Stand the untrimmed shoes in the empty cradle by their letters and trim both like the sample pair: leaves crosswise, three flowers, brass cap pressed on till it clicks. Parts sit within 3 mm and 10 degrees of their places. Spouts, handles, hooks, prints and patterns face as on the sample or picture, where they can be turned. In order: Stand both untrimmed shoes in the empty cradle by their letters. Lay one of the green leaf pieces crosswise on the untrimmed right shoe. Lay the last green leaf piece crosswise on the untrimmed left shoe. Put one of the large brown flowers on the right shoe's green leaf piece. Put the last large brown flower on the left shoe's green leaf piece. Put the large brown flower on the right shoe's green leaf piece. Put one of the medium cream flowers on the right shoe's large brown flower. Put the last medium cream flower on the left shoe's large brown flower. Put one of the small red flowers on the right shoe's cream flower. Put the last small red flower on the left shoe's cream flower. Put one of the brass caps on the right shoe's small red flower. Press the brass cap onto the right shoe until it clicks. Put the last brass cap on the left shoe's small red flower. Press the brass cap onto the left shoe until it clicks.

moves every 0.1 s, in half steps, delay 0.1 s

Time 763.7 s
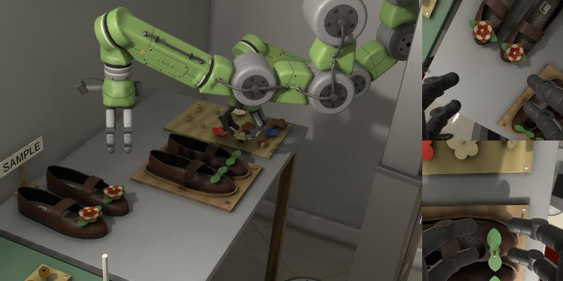C530 R534698599500600500591500458039t518473637i518527637m482527637r482473637e608655612 L458662525500600500487500599077t518547647i518453647m482453647r482547647e531625531

Rt500468503
Rt500483498i500517498r500484498
Rm500505499
hold
Rt500505500i500498500m500498500r500502500
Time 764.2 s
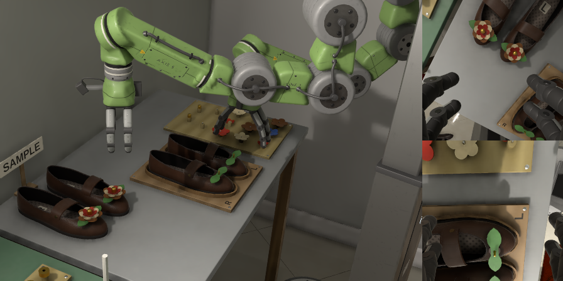C530 R534698599500600500591500458126t518427647i518573647m482573647r482427647e608656612 L458662525500600500487500599077t518547647i518453647m482453647r482547647e531625531

R504500513500508500500t500511500i500492500m500492500r500508500
R510500530500516500500t500512500i500489500m500489500r500511500
R513504545502524501500t500510499i500489499m500489499r500510499
R516506557502530501500t500507499i500490499m500490499r500510499
R518510563500534500500t500505500i500489500m500489500r500510500
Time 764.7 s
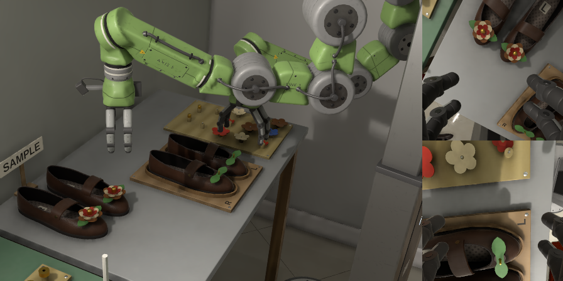C530 R535699605500600500586500449108t518439647i518563647m482563647r482438647e610656613 L458662525500600500487500599077t518547647i518453647m482453647r482547647e531625531

R518514563500534500500t500504500i500488500m500488500r500511500
R516514562500534500500t500505500i500488500m500487500r500512500
R517516560501534498500t500506500i500488500m500488500r500511500
R517516560503534499500t500508500i500488500m500488500r500512500
R516516562502534501500t500508500i500488500m500488500r500512500
